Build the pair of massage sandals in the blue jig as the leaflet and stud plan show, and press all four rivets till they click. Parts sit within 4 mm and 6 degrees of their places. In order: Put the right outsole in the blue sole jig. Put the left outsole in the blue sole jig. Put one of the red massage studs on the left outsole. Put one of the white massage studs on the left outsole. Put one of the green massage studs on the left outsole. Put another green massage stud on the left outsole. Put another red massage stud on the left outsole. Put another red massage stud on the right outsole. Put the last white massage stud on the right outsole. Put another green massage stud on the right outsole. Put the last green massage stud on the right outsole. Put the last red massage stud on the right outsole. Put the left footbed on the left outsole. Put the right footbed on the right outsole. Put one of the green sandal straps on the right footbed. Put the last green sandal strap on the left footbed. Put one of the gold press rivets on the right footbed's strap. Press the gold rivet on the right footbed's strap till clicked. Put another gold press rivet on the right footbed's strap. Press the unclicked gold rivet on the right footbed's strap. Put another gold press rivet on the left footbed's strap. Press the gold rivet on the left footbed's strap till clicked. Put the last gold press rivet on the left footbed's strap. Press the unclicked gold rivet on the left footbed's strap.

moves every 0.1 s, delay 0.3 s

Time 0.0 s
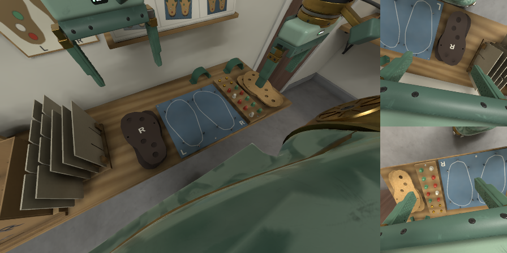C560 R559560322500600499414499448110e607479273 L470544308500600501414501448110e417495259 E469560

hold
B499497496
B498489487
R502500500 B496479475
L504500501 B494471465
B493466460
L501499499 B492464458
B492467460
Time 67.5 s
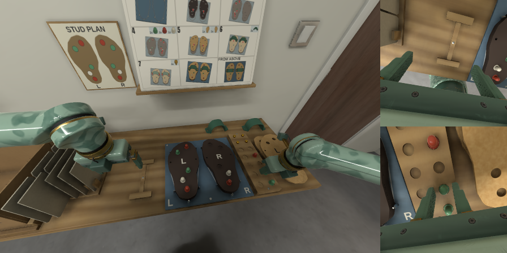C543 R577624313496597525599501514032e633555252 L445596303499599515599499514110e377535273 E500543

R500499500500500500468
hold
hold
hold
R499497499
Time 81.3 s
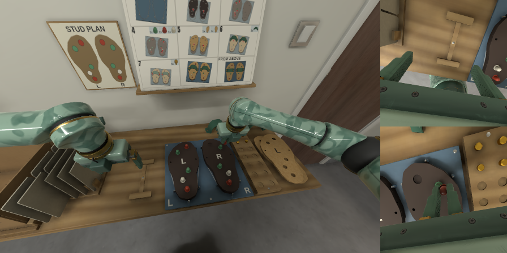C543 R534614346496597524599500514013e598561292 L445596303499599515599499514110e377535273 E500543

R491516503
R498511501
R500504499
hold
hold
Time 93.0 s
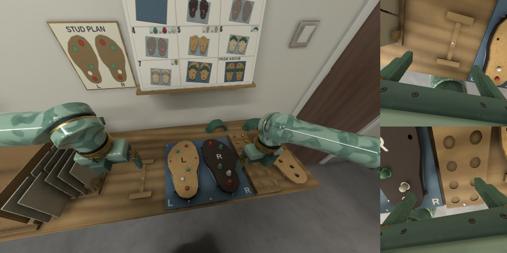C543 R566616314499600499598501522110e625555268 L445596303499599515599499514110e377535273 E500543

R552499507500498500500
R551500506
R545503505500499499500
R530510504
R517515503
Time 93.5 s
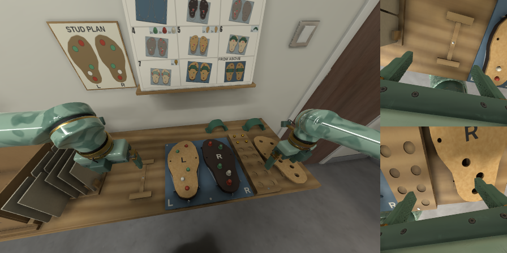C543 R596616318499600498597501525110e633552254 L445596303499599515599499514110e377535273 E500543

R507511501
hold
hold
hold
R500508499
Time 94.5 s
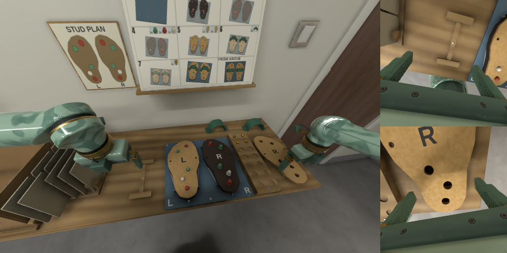C543 R607626319500600499597500526110e633555253 L445596303499599515599499514110e377535273 E500543

hold
hold
R500499499500500500460
R500499499500500500460
R500500500500500500460
R503499501500500500490
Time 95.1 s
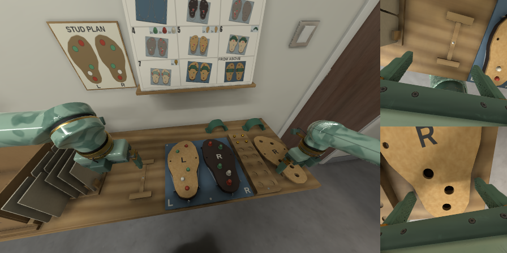C543 R607629319500600499597500526110e633555253 L445596303499599515599499514110e377535273 E500543

R503493501500500500490
R503482500501500499490
R501477500
R499478500
R499484499
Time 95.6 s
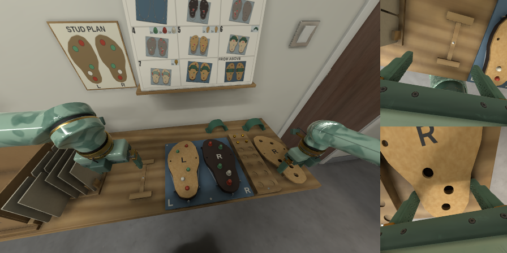C543 R607627319500600499597500526093e633554252 L445596303499599515599499514110e377535273 E500543

hold
hold
hold
R500499500
hold
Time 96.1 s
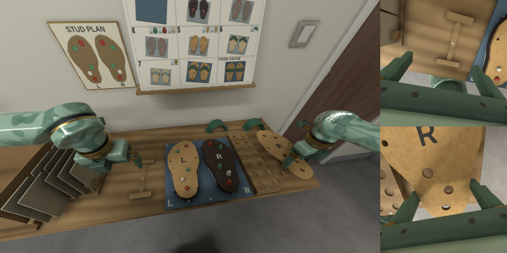C543 R607619319500600499597500526093e634552252 L445596303499599515599499514110e377535273 E500543

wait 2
R489491498
R476483496500501501500
R464487495
R456496494500502500500
R452499494500502500500
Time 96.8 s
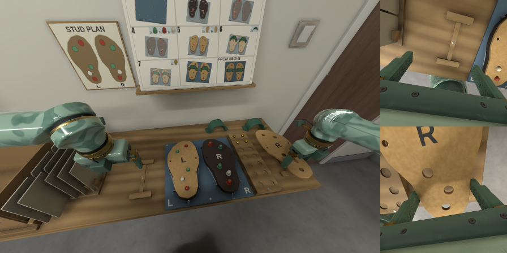C543 R602615318500600499597500525093e634551253 L445596303499599515599499514110e377535273 E500543

R452499493500502501500
R452499493
R452500493500501500500e484503527
R452500494500502500500
R452499494500502501500
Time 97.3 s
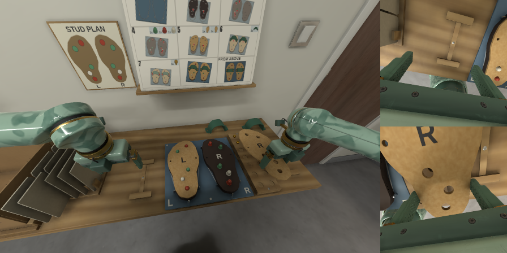C543 R576614315500600500598500522093e628555263 L445596303499599515599499514110e377535273 E500543

R451499493500502501500
R453500493
R456500494500501501500
R462502495500501501500
R473508496500501500500
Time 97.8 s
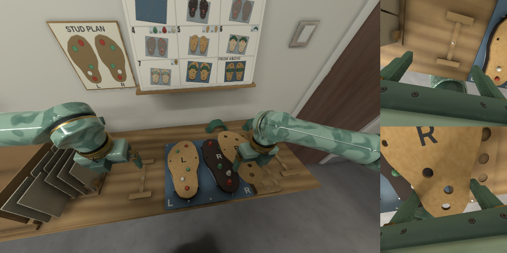C543 R549613311500600500598500518093e616557280 L445596303499599515599499514110e377535273 E500543

R484512498
R493508499
hold
hold
hold
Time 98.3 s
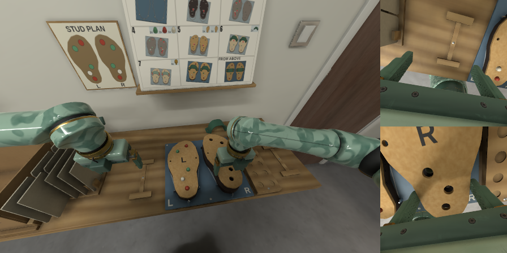C543 R536617309500600499599501517093e606560287 L445596303499599515599499514110e377535273 E500543

hold
R501504499
R501508499500501499500
R500509500
R500509500
R500508499
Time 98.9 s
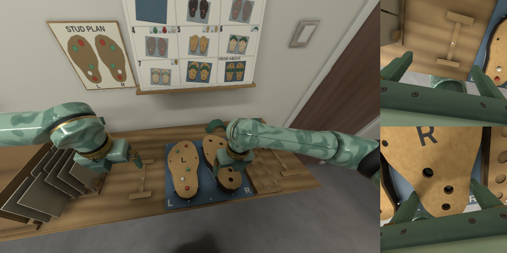C543 R536619309500600499599500516093e606561287 L445596303499599515599499514110e377535273 E500543

R500507499
R500504500
hold
hold
hold
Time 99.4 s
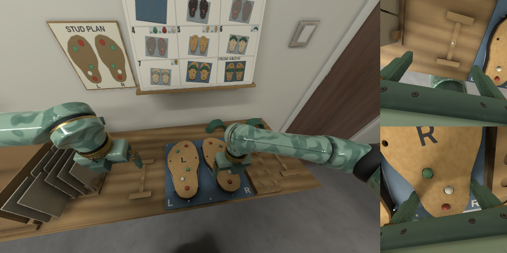C543 R536623309500600499599500516093e606563286 L445596303499599515599499514110e377535273 E500543

hold
R500500500500500500517
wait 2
R500500499
R502491501501500500500
R506476505502500500500
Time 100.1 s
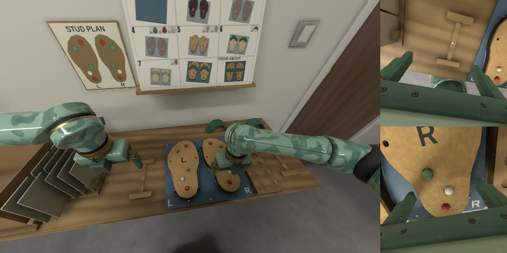C543 R536623309500600499599500516110e606564286 L445596303499599515599499514110e377535273 E500543

R516474514505501500500
R529486527508502501500
R537495535510502501500
R540498537512502501500
R540499537512503501500
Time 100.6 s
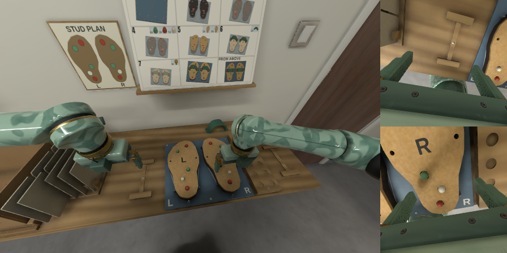C543 R544615316499600507599500515110e611559283 L445596303499599515599499514110e377535273 E500543

R540498536512503501500
R540498537512502501500
R540498537512502501500
R540498537513503502500
R540498537513503502500
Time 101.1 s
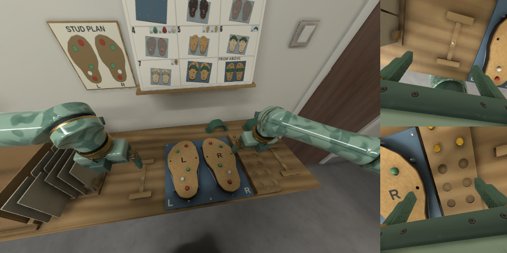C543 R565615337498596528599499510110e621560272 L445596303499599515599499514110e377535273 E500543

R540497537513502501500
R540497537513502501500
R535498538511502501500
R526500539509502501500
R514502536506502501500
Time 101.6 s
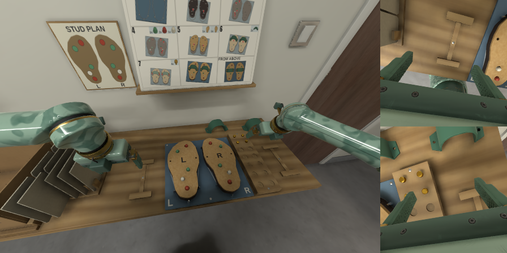C543 R588614358497587549600501506110e625561267 L445596303499599515599499514110e377535273 E500543

R504502530503501500500
R499501520
R498500509
hold
R500500499501500500500
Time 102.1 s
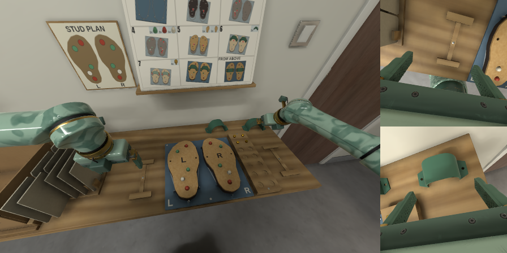C543 R595615375497583556600501504110e618563274 L445596303499599515599499514110e377535273 E500543

hold
hold
R498507511500499500500
R497515521501497500500
R496520521
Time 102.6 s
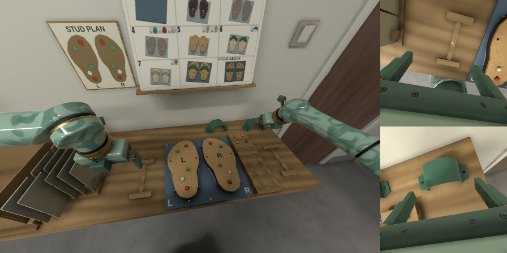C543 R595615375497582556600501504110e618564275 L445596303499599515599499514110e377535273 E500543

R498522516500499499500
R499520512
R498517509
R499510504501500500500
hold
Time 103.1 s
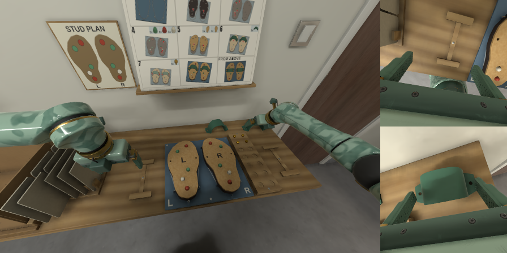C543 R594626385496583556600500507110e607568283 L445596303499599515599499514110e377535273 E500543

hold
hold
R499500500500500500460
R500500500500500500460
R500499500500500500460
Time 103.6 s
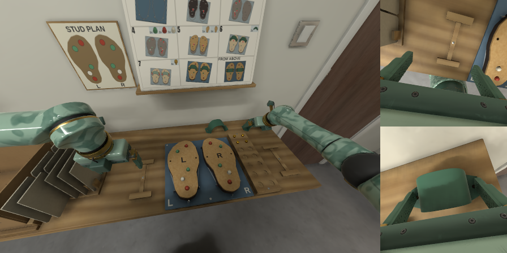C543 R593629386496582557600500507110e605569284 L445596303499599515599499514110e377535273 E500543

R500499500500500500490
R500496498500500500490
R500482493500500500490
R500469486
R494465476500499501500
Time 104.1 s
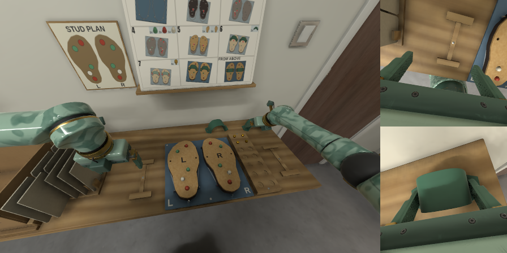C543 R593628386496582557600500507088e606569284 L445596303499599515599499514110e377535273 E500543

R485469469
R472482468499499500500
R461495469499498500500
R457500470499498500500e505499495
R456501469499498500500
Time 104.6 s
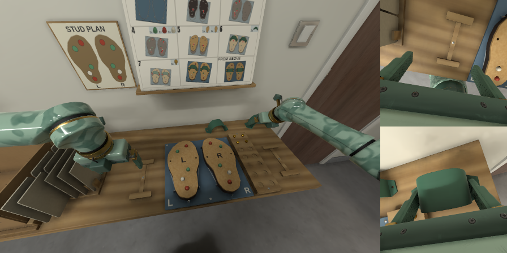C543 R587613373495582557600501508088e618564275 L445596303499599515599499514110e377535273 E500543

R456500469
R456500469499498500500
R455501469
R455501468500498500500
R456500469500498500500
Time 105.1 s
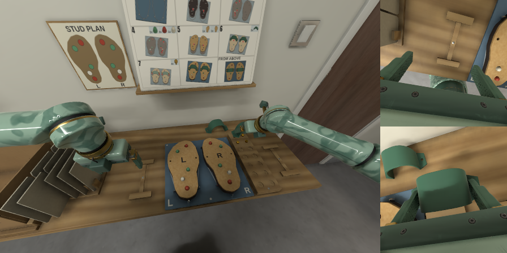C543 R563612357493582557599501511088e618565273 L445596303499599515599499514110e377535273 E500543

R456500470
R459500472500499500500
R464501474500498500500
R476505477
R488508480
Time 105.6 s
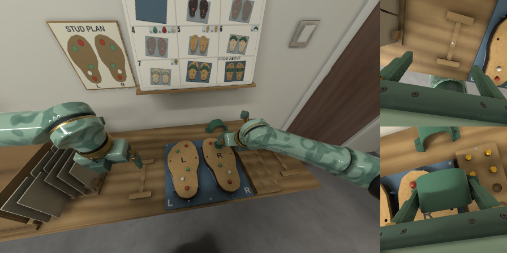C543 R539612340492582557599501514088e610570279 L445596303499599515599499514110e377535273 E500543

R495506488
hold
hold
hold
R501503500
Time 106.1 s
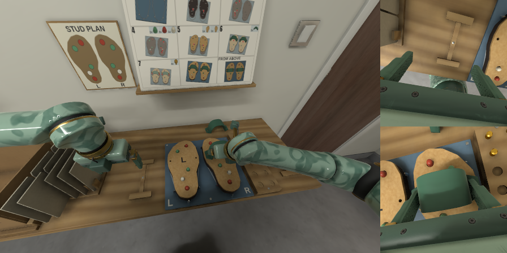C543 R532615332491582557599501515088e607573280 L445596303499599515599499514110e377535273 E500543

R501507501
R501508501
R500507500
hold
R500500499
hold
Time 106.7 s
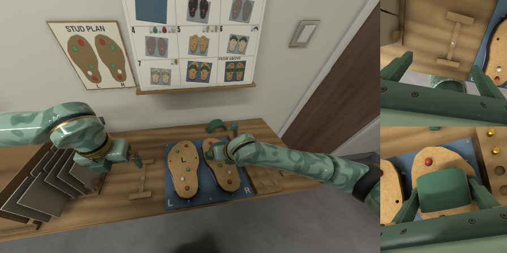C543 R532618332491582557599501515088e607575279 L445596303499599515599499514110e377535273 E500543

hold
R500500500499500500522
hold
hold
R500499499
R500497498
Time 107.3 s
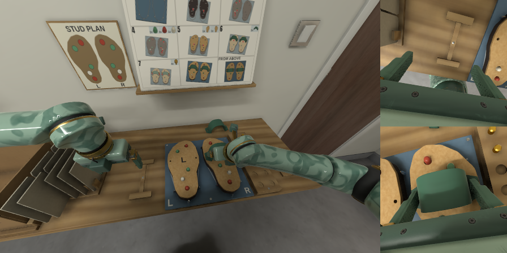C543 R532618332491582556599501515110e607575279 L445596303499599515599499514110e377535273 E500543

R502484490
R503470482
R505462480500499500500
R507463487
R509480513500499500500
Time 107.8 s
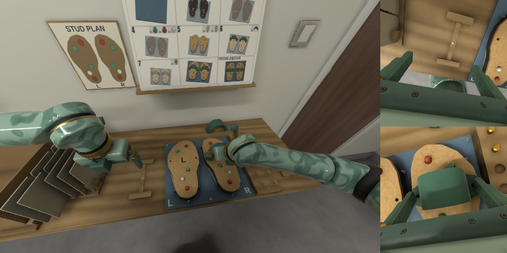C543 R533613329490582556599501515110e609572279 L445596303499599515599499514110e377535273 E500543

R512499539500498499500
R513507550500498499500
R512508551500498500500
R510509550500498500500
R507511550
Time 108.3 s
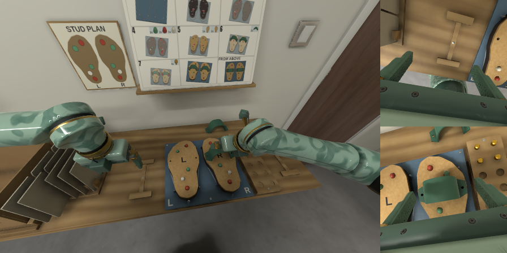C543 R538603337490582556598500517110e611567280 L445596303499599515599499514110e377535273 E500543

R501513547
R496515542
R496513533
R497509525
R498504513
